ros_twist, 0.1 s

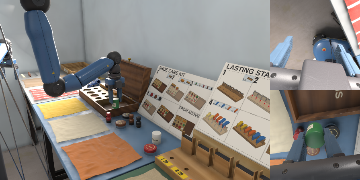R 319 -458 107, -1 0 -100, 71 -71 0, 38. L 519 339 138, 0 0 -100, 0 -100 0, 94. Base. Camera -808 -805 548, 93 20 -31, 21 -98 0

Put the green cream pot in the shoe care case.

right_twist: {linear: {x: 0.172, y: 0.095, z: 0.001}, angular: {x: 0.00, y: 0.00, z: 0.00}}
right_gripper: {position: 0.031}
left_twist: {linear: {x: 0.000, y: 0.000, z: 0.000}, angular: {x: 0.00, y: 0.00, z: 0.00}}
left_gripper: {position: 0.094}
cmd_vel: {linear: {x: 0.000, y: 0.000}, angular: {z: 0.00}}
